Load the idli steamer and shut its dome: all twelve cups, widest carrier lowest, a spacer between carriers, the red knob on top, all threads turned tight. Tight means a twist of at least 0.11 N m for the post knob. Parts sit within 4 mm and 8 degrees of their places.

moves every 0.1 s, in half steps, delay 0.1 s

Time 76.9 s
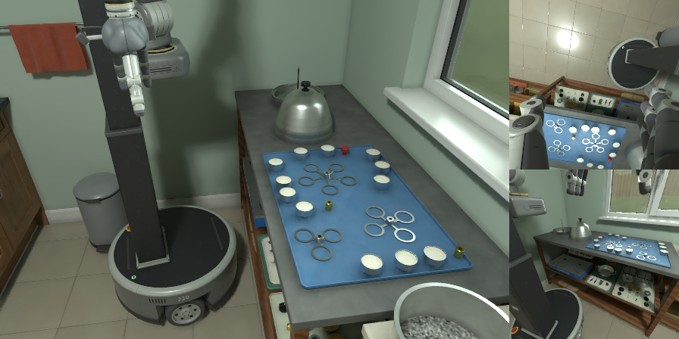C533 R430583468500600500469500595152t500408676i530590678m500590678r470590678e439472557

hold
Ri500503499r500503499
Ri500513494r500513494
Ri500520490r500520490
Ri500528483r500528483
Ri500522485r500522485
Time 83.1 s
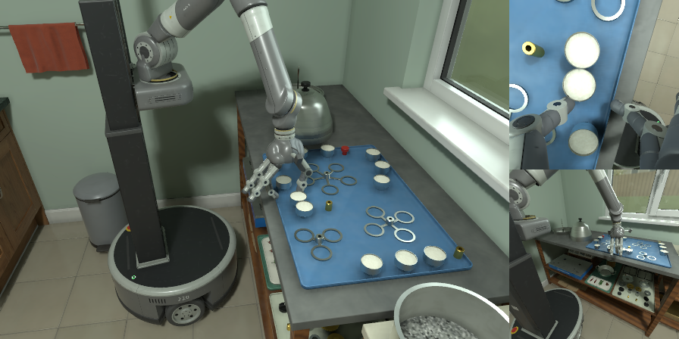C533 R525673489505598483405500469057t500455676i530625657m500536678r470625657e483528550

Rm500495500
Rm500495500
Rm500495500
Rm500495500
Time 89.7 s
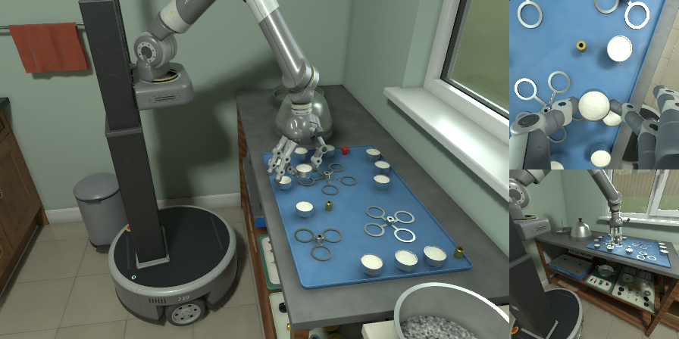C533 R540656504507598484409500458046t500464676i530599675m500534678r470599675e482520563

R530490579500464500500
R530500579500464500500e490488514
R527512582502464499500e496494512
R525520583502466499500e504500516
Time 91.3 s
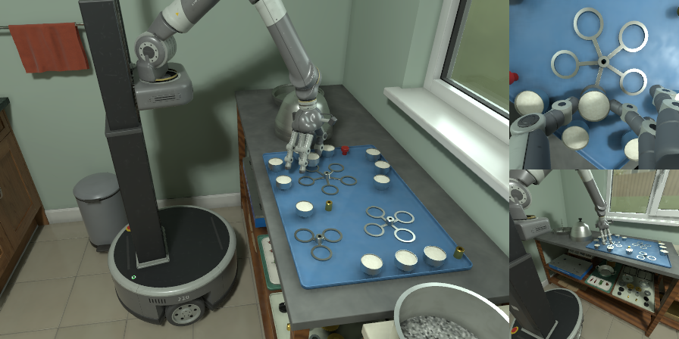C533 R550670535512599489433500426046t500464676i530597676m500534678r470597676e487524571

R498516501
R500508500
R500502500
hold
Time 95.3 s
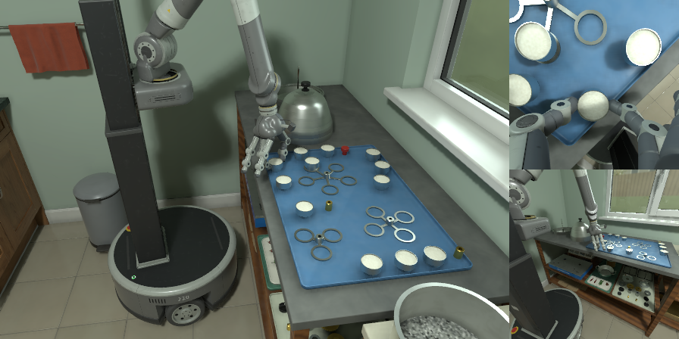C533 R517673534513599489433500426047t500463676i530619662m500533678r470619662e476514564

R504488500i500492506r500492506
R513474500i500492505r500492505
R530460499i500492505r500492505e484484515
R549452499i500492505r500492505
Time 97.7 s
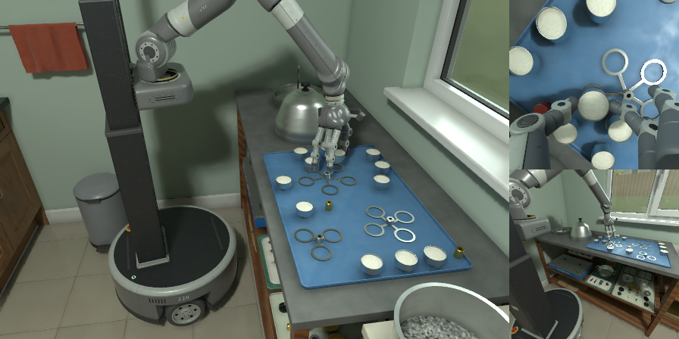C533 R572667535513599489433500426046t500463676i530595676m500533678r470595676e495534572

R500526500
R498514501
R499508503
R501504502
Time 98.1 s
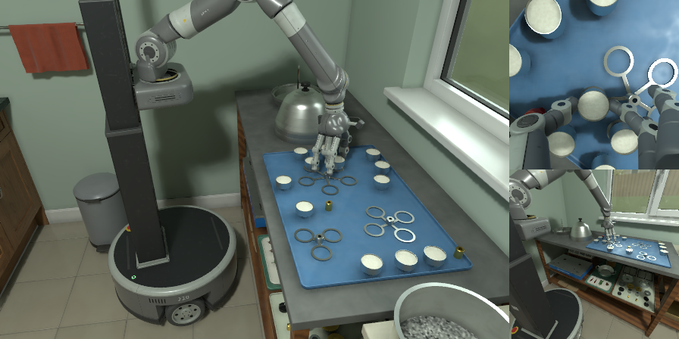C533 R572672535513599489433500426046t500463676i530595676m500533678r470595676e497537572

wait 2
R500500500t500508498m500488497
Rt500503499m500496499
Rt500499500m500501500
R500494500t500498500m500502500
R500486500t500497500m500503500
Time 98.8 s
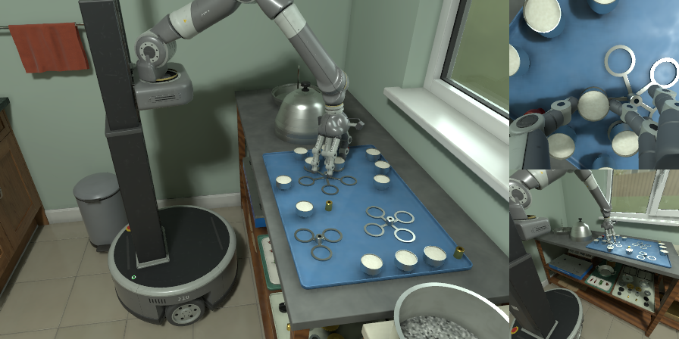C533 R572673535513599489433500426049t500462676i530595676m500535678r470595676e497537572

R502476499t500496500m500504500
R508462493t500488500i500514493m500512500r500514493
R520450484499500498500t500490500i500517491r500517491
R540454464496500495500i500521488r500521488
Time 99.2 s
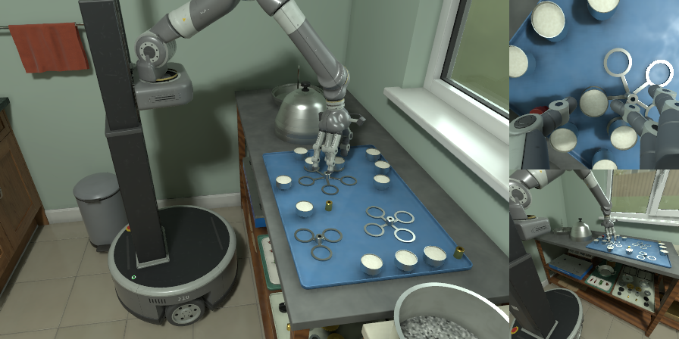C533 R574664534513598488433500426068t500453676i530605671m500544678r470605671e495534572

R559466446493500494500i500517488r500517488
R566472437493500492500i500512491r500512491e514530474
R565472435490500491500e511530472
R560478432489500489500i500505496r500505496e514536474
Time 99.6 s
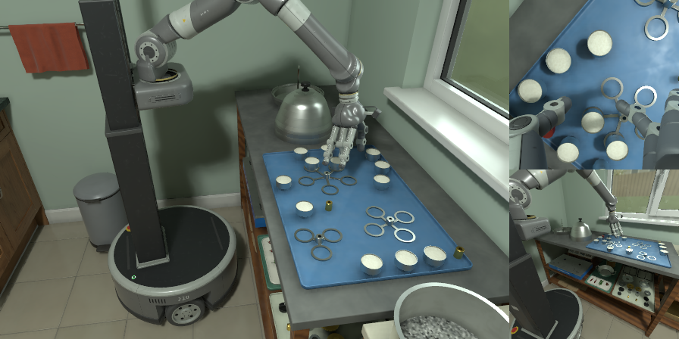C533 R586658522518597484433500426073t500451676i530620661m500547678r470620661e498540568

R561490434491500488500i500504496r500504496e518546474
R554506439492500490500
R546518453
R529522470496500495500
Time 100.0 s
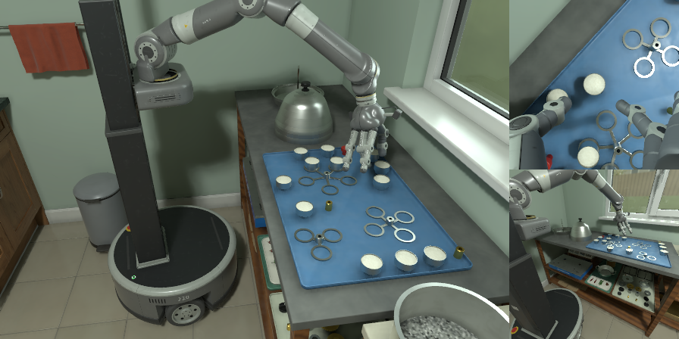C533 R600658508524595478433500426073t500450676i530624657m500547678r470624657e502552562

R515520484
hold
R500502500
hold
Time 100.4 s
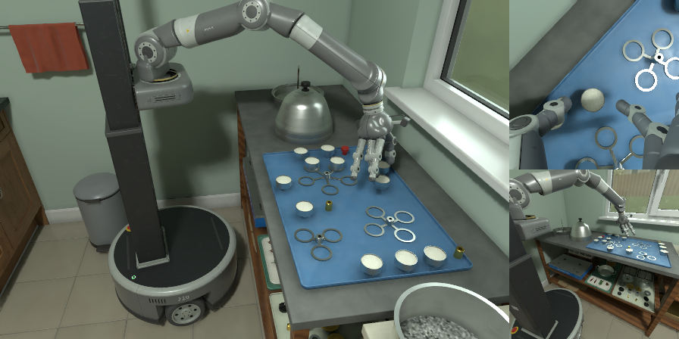C533 R602660506525594477433500426073t500450676i530625657m500547678r470625657e503555561

hold
R502522499t500504500m500496500
R501544497t500505500m500495500
R501550497t500505500m500495500
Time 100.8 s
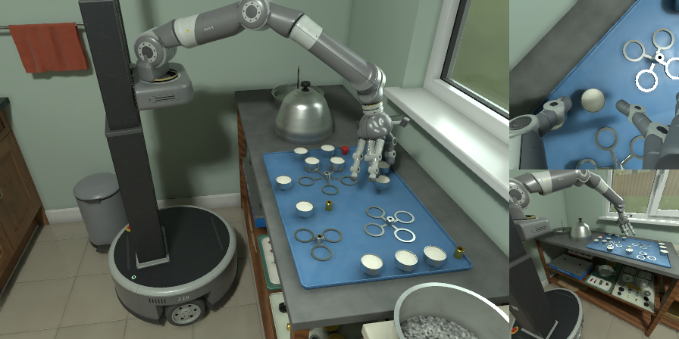C533 R602665506525594477433500426069t500453676i530625657m500545678r470625657e504558560

R502540499t500505500m500495500
R498530501t500505500m500495500
R500522500t500505500m500495500
R500512500t500505500m500495500
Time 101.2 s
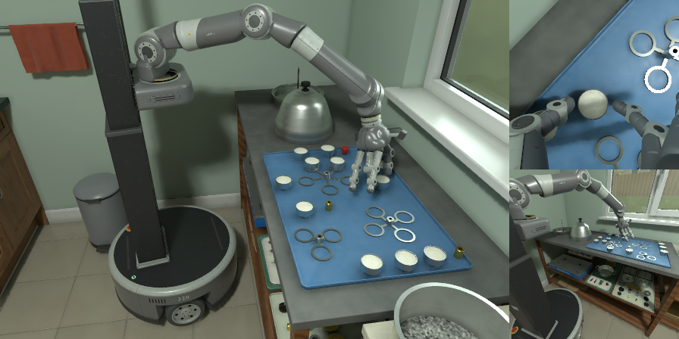C533 R602672505525594477433500426058t500458676i530625657m500539678r470625657e505563560

Rt500505500m500495500
Rt500505500m500495500
R500498500t500505500m500494500
Rt500501500m500499500
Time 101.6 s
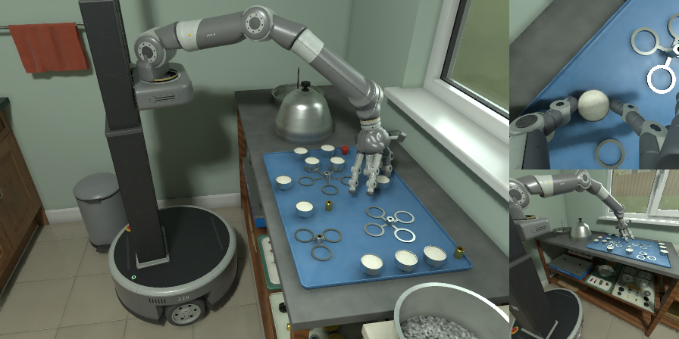C533 R602673505525594477433500426048t500462676i530625657m500534679r470625657e505563560

Rt500503499i500498502m500494498r500498502
Rt500507499i500494505m500488497r500494505
Rt500510498i500493506m500484496r500493506
R500496500i500492506r500492506
R496484501t500511497i500492506m500485496r500492506
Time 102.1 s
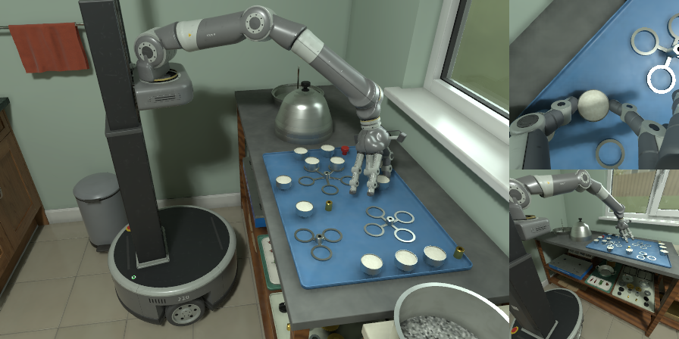C533 R602673505525594477433500426046t500463676i530619661m500533678r470619661e505563560

R491468504500498500500i500492506r500492506
R476450511500492500500i500492505r500492505
R460440519500484500500t500510498i500492505r500492505
R450444521500472500500i500492505r500492505
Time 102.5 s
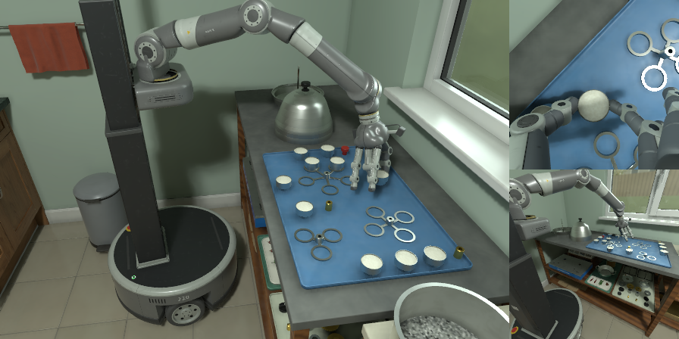C533 R597663508527594478438500422046t500464676i530608669m500533678r470608669e501550561

R446456520501466502500i500492505r500492505
R445476519501464502500i500492505r500492505
R443492519501462502500i500493504r500493504
R446514516503464501500
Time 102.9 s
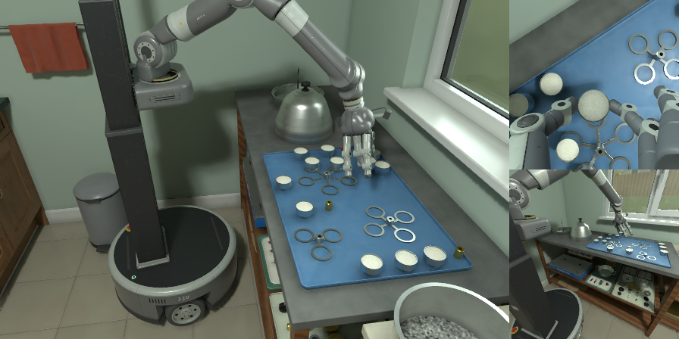C533 R587657512532594485458500409046t500463676i530600674m500533678r470600674e490534555

R455530511503468501500
R471536507501478502500
R486528503500488500500
R496514501502494499500
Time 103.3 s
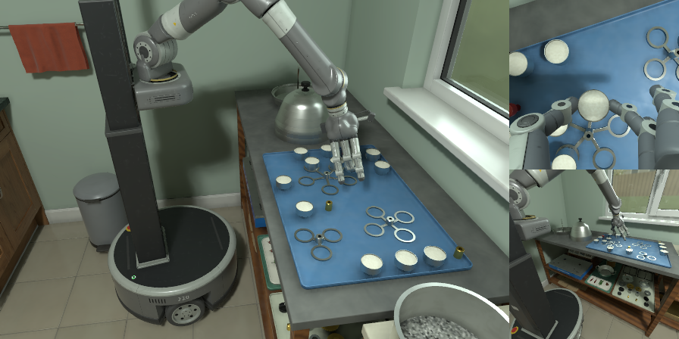C533 R578664514534594492478500402046t500463676i530597676m500533678r470597676e487533548

R497504499
hold
hold
R501520502
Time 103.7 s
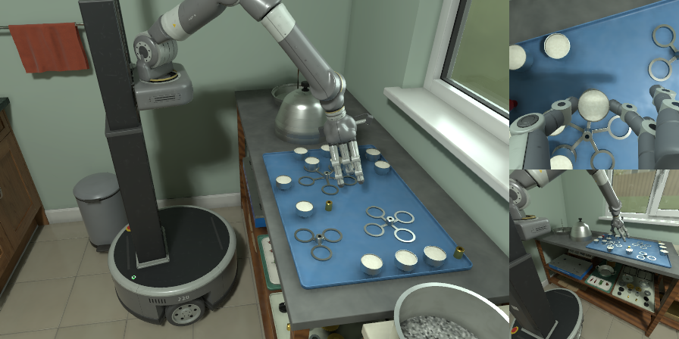C533 R578664514534594493479500402046t500463676i530597676m500533678r470597676e486534547

R501538502
R501538502
R500526500
R498516501
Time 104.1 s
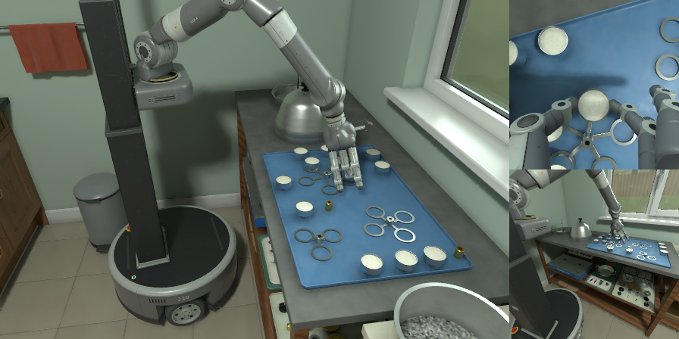C533 R578671514534594493479501402046t500463676i530597676m500533678r470597676e489538546

R500508500
hold
hold
hold
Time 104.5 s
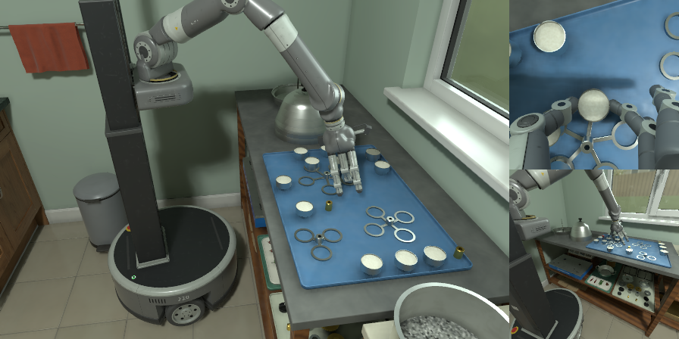C533 R578673514534594493479501402046t500463676i530597676m500533678r470597676e489539546

R500502500t500505499m500492498
Rt500500501m500499500
R500498500t500498500m500501500
R500494500t500497500m500502500
R500488500t500496500m500504500e492492497
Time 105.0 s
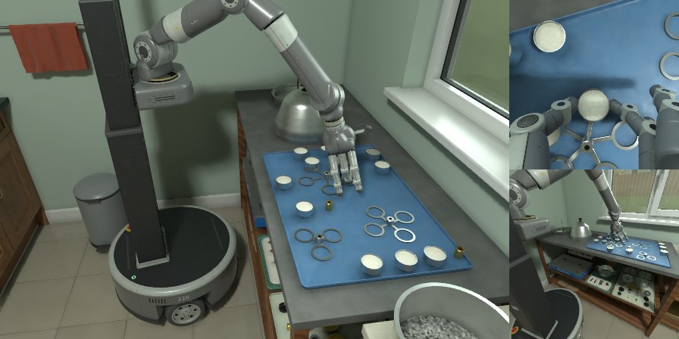C533 R578673514534594493479501402050t500461676i530597676m500534678r470597676e489539546

R497476499t500492500i500508496m500509500r500508496
R488460496t500490500i500516491m500512500r500516491
R473448491i500520487r500520487
R444452483501500504500i500517488r500517488
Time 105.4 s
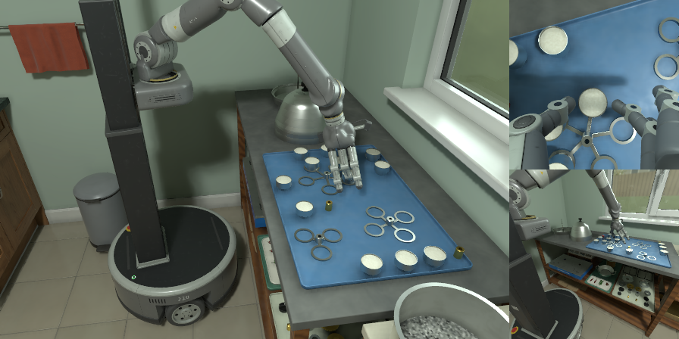C533 R575665513534594493479500402069t500453676i530611668m500545678r470611668e485532546

R420462475503500507500i500510492r500510492
R408470473504500509500i500508493r500508493
R404474477502500510500
R404478483502500512500
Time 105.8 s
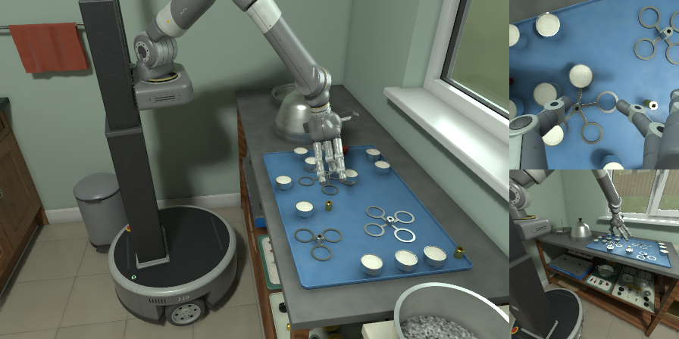C533 R559658508530595494479501402073t500451676i530622659m500547678r470622659e474522543

R403482485502500512500
R402490490502500512500e450466493
R402498494502500512500e454472492
R411510497504500509500e468482495
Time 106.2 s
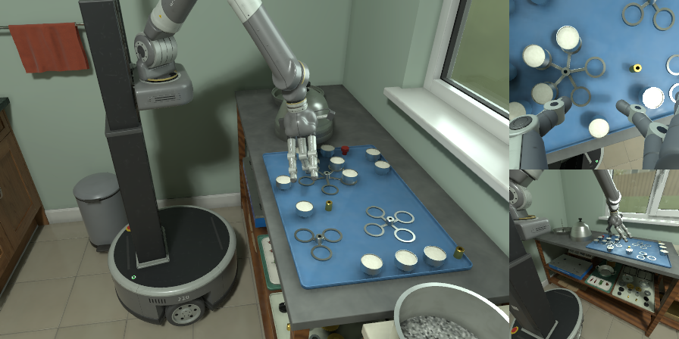C533 R534655505521598495479500402073t500451676i530624657m500547678r470624657e463514542

R427522500503500507500e483492494
R452526499e495502491
R474522499500498504500e501506491
R489514500e504506494
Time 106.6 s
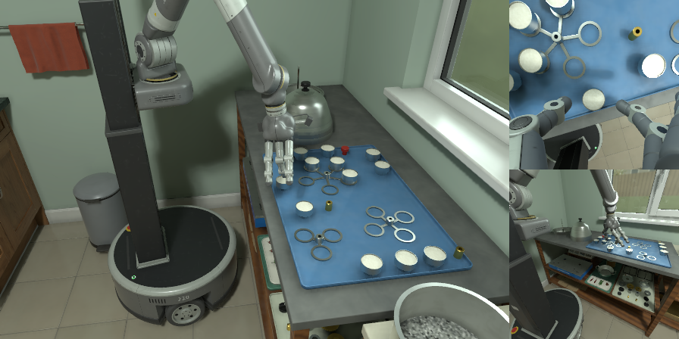C533 R524659505518598496479500402073t500451676i530624657m500547678r470624657e460513541

Re504502499
hold
hold
R500522500t500504500m500496500
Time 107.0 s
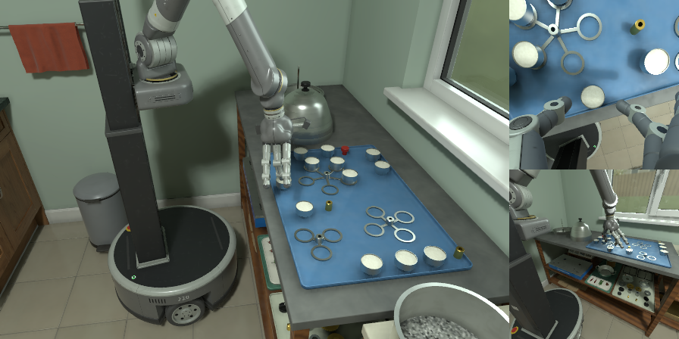C533 R523660505517598496479500402073t500451676i530624657m500547678r470624657e461513540

R500544500t500505500m500495500
R499550498t500505500m500495500
R499540498t500505500m500495500
R498530501t500505500m500495500
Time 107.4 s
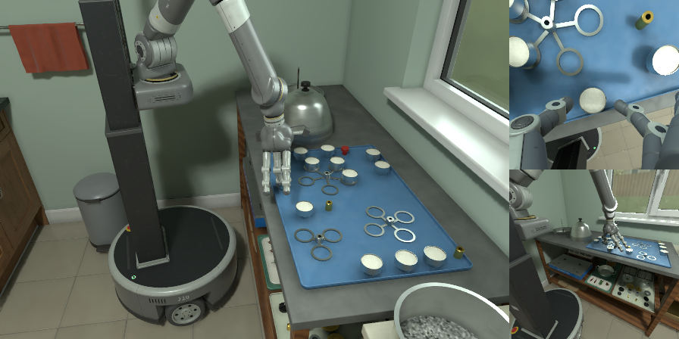C533 R523669505517599496479500402065t500455676i530624657m500543678r470624657e465519537

R501522502t500505500m500495500
R501512502t500505500m500495500
R500502500t500505500m500495500
Rt500506500m500495500
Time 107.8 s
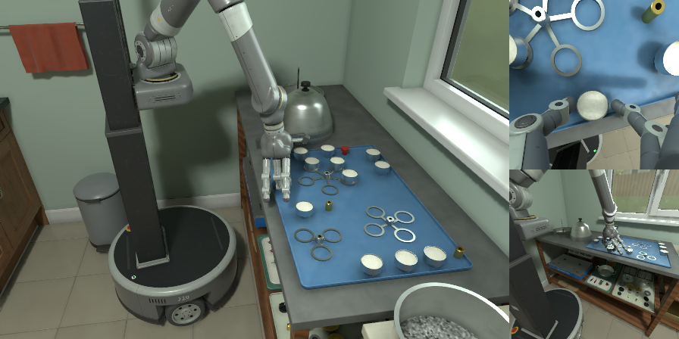C533 R523673505517599496479500402054t500460676i530624657m500537678r470624657e467521536

Rt500506500m500495500
Rt500501500m500499500
Rt500504499i500498502m500493498r500498502
Rt500507498i500493506m500487497r500493506
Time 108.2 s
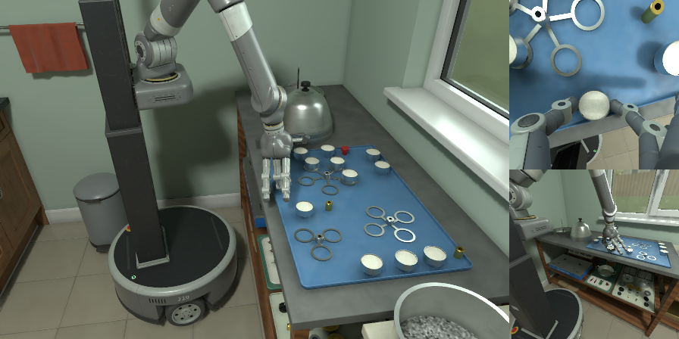C533 R523673505517598496479500402049t500463676i530624657m500535678r470624657e467521536

Rt500510497i500493506m500484495r500493506
R500498500i500492506m500485496r500492506
R501486502t500511497i500492506m500484496r500492506
R505472502i500492506r500492506
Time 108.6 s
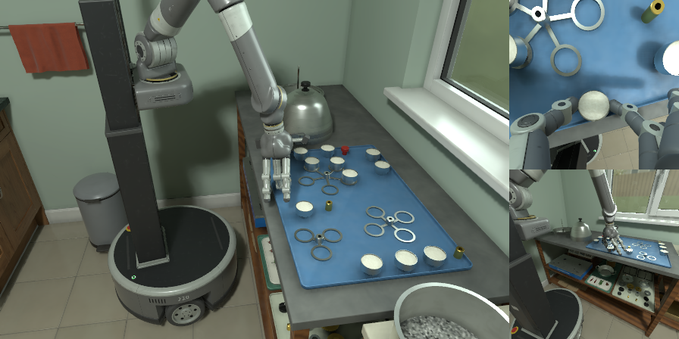C533 R523671505517598496479500402046t500464676i530614666m500534678r470614666e466520536

R521456511500496500500i500492505r500492505
R537444520500492500500t500510498i500492505r500492505
R546442519500482500500i500492505r500492505
R544450515500472500500i500492505r500492505
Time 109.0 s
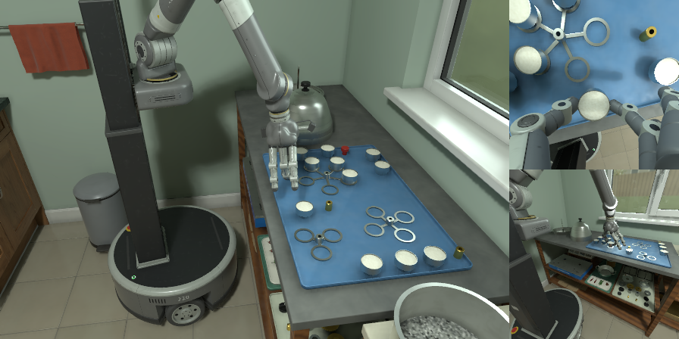C533 R530661509517598497487500401046t500464676i530605671m500534678r470605671e464515541

R548470514500468500500
R552494519502466499500
R548518520503468501500
R538532516500474500500
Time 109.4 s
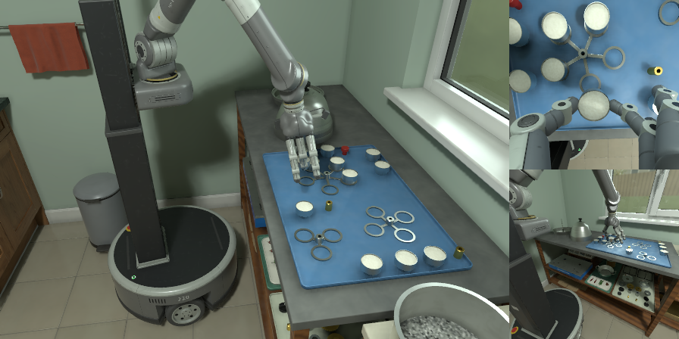C533 R540659512517599502511500401047t500464676i530600675m500534678r470600675e467518540

R521534511500482500500
R508526503500490500500
R500512500
hold
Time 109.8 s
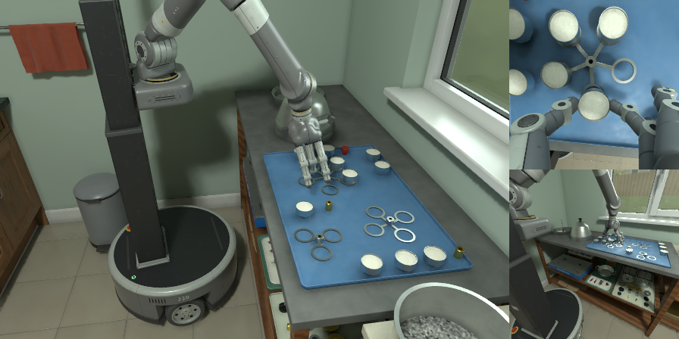C533 R543664514516599504521500402047t500464676i530599675m500534678r470599675e470523537

R498500501499500498500
R500500500
hold
hold
hold
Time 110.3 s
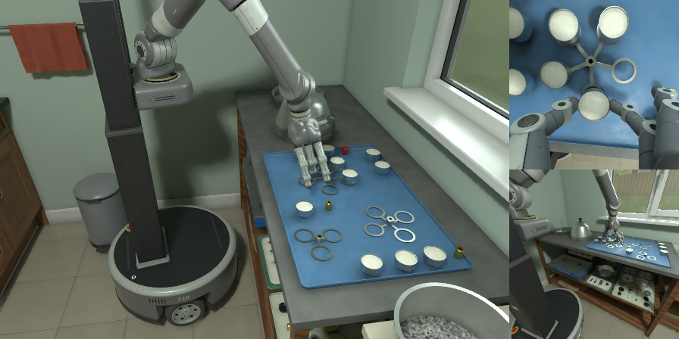C533 R543664514517598504521500402047t500464676i530599675m500534678r470599675e470523537

R499518503
R499536503
R499538503
R500526500
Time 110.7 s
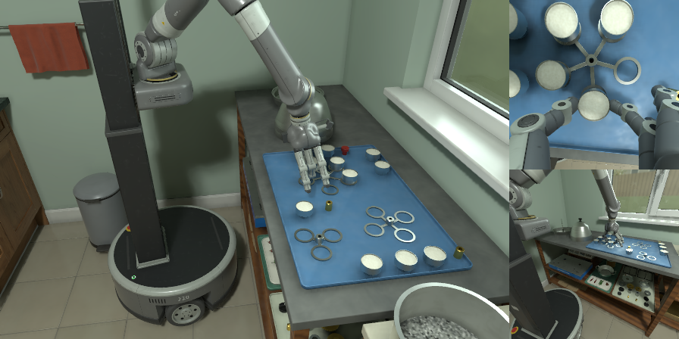C533 R543671514517598504521500402047t500464676i530599675m500534678r470599675e473526536

R498514501
R500508500
R500504500
hold
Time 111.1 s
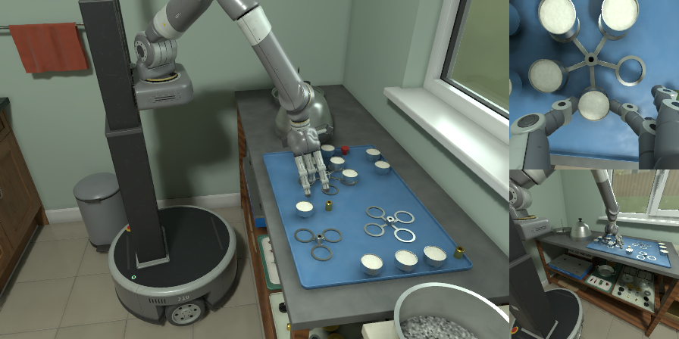C533 R543673514517598504521500402047t500464676i530599675m500534678r470599675e474528535

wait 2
R500500500t500505499m500492498
R500502500t500499500m500499500
R500500500t500498500m500501500
R500494500t500497500m500503500
R500486500t500497500m500504500
R499476498t500492500i500507496m500508500r500507496e485488499
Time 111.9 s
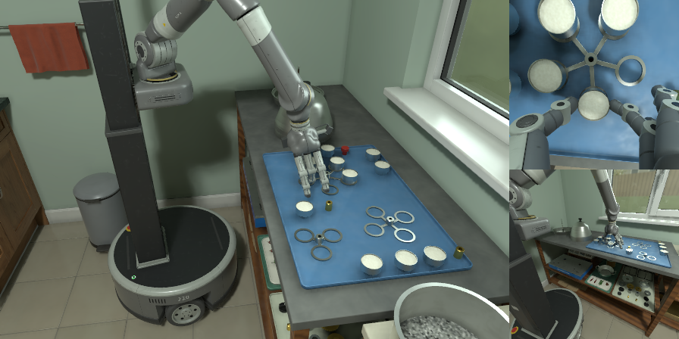C533 R543672514517598503521500402053t500461676i530599675m500537678r470599675e473527535

R498460490t500490500i500514491m500511500r500514491
R495450474i500519487r500519487
R494456445i500517488r500517488
R490468416t500497500i500512491r500512491
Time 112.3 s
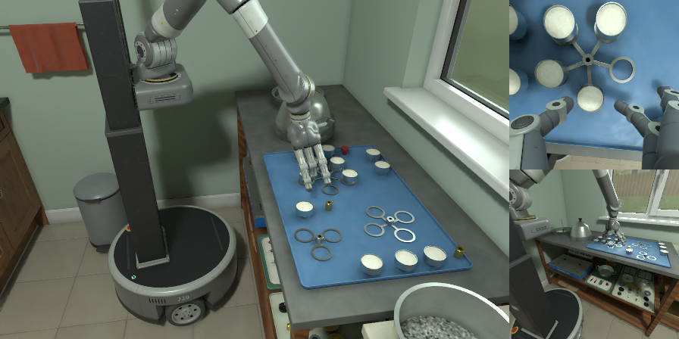C533 R542663510517598503521500402071t500452676i530615665m500546678r470615665e468523534

R489472402i500506494r500506494
R487470404i500503497r500503497
R484476406i500502498r500502498
R483486404i500503497r500503497
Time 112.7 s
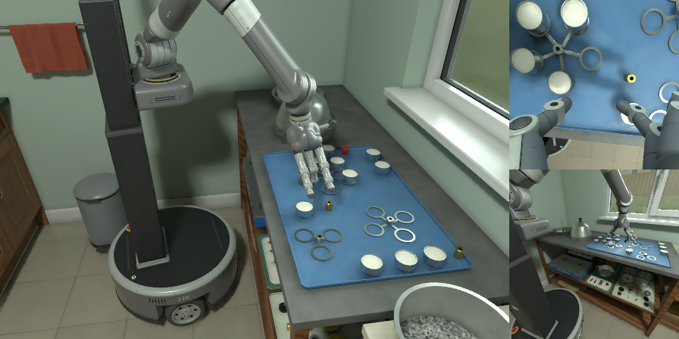C533 R540657489517598504521500402073t500451676i530621661m500547678r470621661e463526526

R484502412
R486514428i500505496r500505496e492536460
R489522455i500503497r500503497
R495522476i500504496r500504496
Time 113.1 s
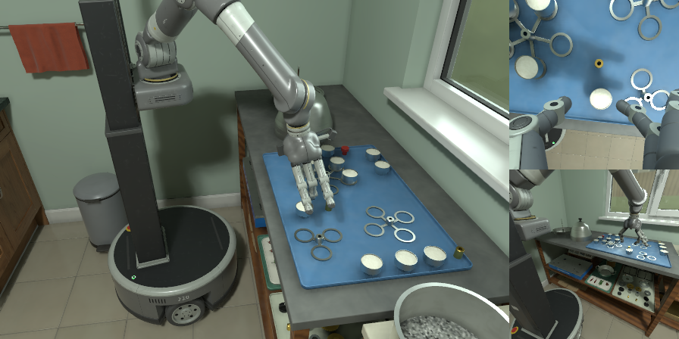C533 R537658472517598504521501402074t500451676i530622659m500547678r470622659e461533518

R499512492
R500504500
hold
hold
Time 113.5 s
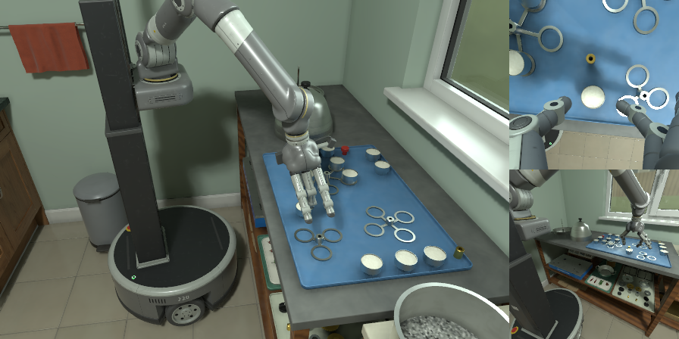C533 R536660470517598504521500402074t500451676i530625657m500547678r470625657e462535518

R500522500t500504500m500496500
R500544500t500505500m500495500
R500550500t500505500m500495500
R500542500t500505500m500495500
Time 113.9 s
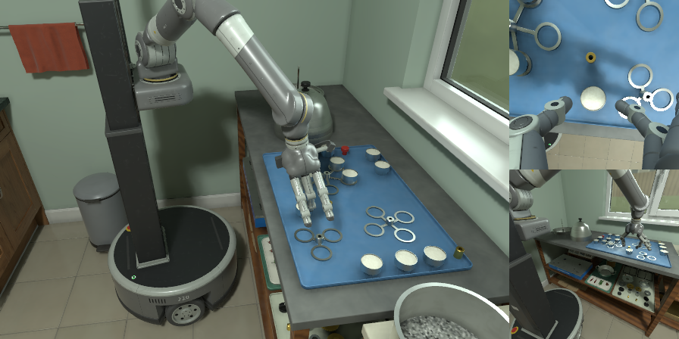C533 R536666470517598504521500402067t500454676i530625657m500544678r470625657e463539516

R499530498t500505500m500495500
R500522500t500505500m500495500
Rt500505500m500495500
R498504501t500505500m500495500
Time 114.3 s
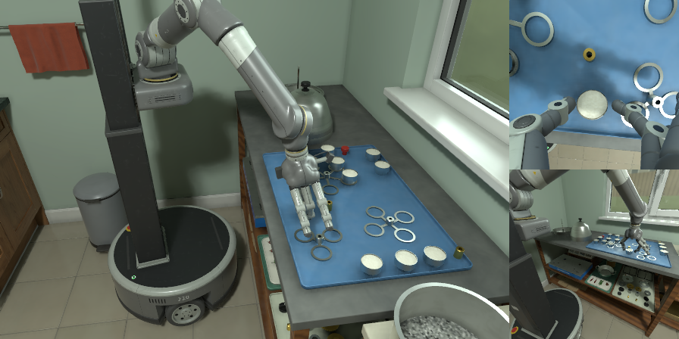C533 R536673470517598504521500402055t500459676i530625657m500538678r470625657e465542515

Rt500505500m500495500
Rt500505500m500495500
Rt500501500m500499500
Rt500504499i500498502m500494499r500498502
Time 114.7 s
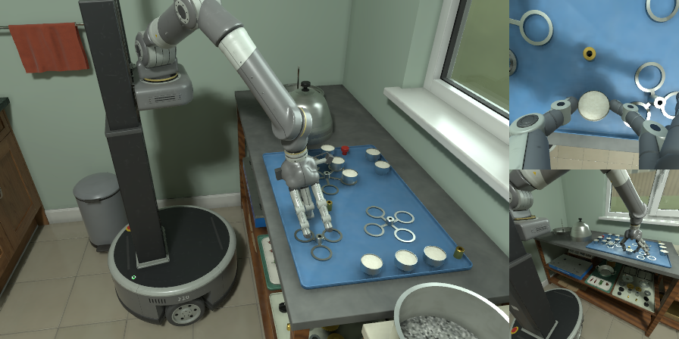C533 R536673470517598504521500402049t500462676i530625657m500535678r470625657e465542515

Rt500507498i500494505m500488497r500494505
Rt500510498i500493506m500484496r500493506
R501496502t500510498i500492506r500492506
R501486502t500511498i500492506m500484496r500492506
R505474507i500492506r500492506
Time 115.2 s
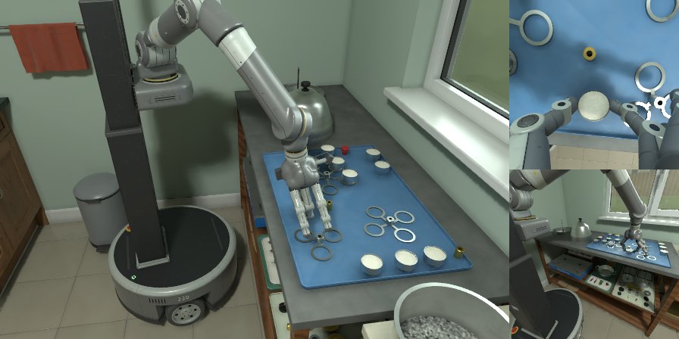C533 R536672470517598504521500402047t500463676i530617663m500533678r470617663e464541515

R518460519i500492505r500492505
R532448533i500492505r500492505
R542444550500492500500i500492505r500492505
R550450560500484500500i500492505r500492505
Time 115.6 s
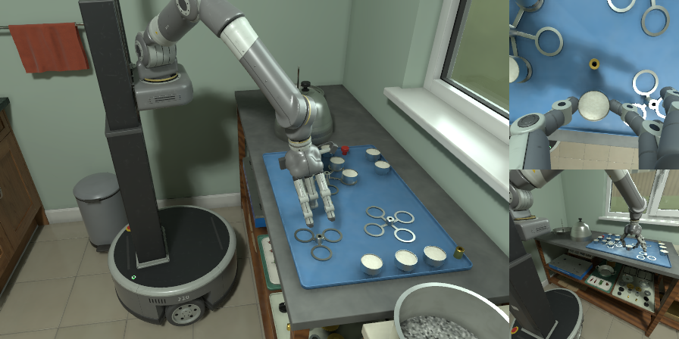C533 R541663475517598503521500402047t500464676i530607670m500533678r470607670e466535521

R556464562501476502500i500492505r500492505
R557478562501470502500i500492504r500492504e521502516
R554498565500470500500
R550514565500474500500
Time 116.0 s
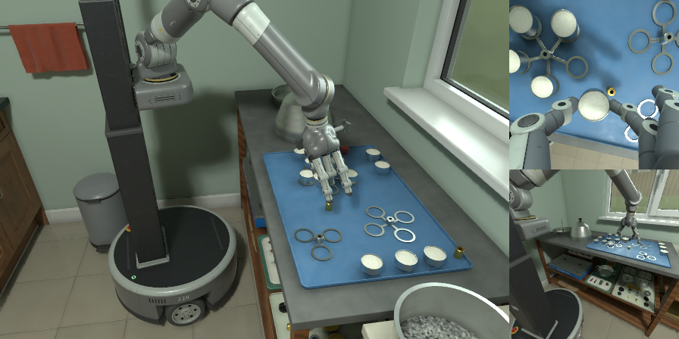C533 R554657491516599507542500409046t500464676i530597676m500533678r470597676e471534525

R541526557500482500500
R529530543500492500500
R515528522
R505520509
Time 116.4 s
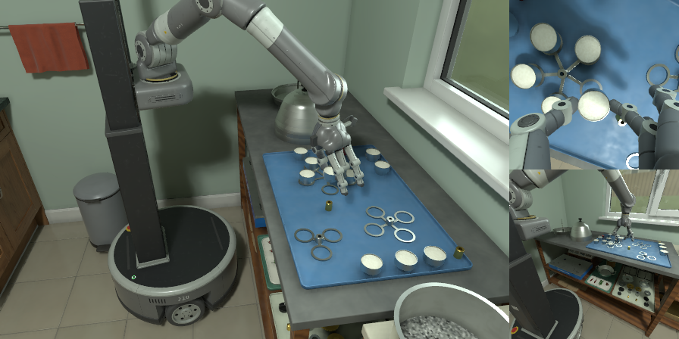C533 R561662500514599508550500413046t500464676i530596676m500533678r470596676e477538528

R501512502
hold
hold
hold
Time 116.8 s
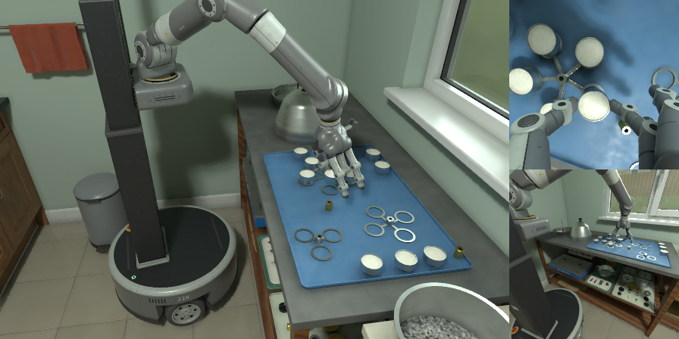C533 R561664501515599508549500413046t500464676i530596676m500533678r470596676e477539527

R499518503
R497536503
R499538503
R500526500
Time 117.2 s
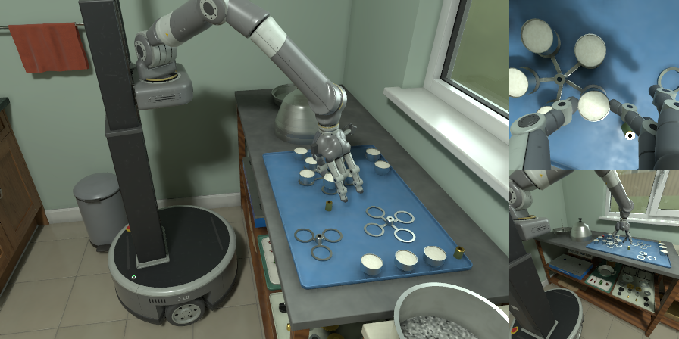C533 R561671501515599509549500413046t500464676i530596676m500533678r470596676e479542527

R500514500
R500508500
hold
hold
